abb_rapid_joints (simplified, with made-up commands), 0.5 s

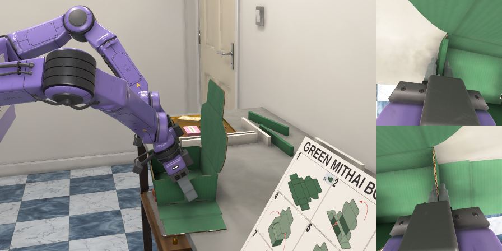R joints 103 31 51 95 -95 -55 89, 593 -155 26, 42 0 -91, 1 -100 1, 6. L joints 115 2 30 85 -78 -34 89, 616 72 36, 46 -2 -89, -4 -100 0, 18. Torso joints 757. Base. Camera 376 -1269 539, 18 94 -27, 98 -20 -3
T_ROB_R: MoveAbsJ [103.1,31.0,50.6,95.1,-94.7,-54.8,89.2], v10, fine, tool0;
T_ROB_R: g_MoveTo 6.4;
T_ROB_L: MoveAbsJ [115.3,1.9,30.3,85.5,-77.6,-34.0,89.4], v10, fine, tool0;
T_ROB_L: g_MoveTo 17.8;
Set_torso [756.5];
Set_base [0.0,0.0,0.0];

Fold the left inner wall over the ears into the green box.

T_ROB_R: MoveAbsJ [102.5,31.4,50.5,95.0,-95.4,-53.7,88.7], v10, fine, tool0;
T_ROB_R: g_MoveTo 0.0;
T_ROB_L: MoveAbsJ [115.3,1.7,29.9,85.3,-78.3,-33.6,89.8], v10, fine, tool0;
T_ROB_L: g_MoveTo 0.0;
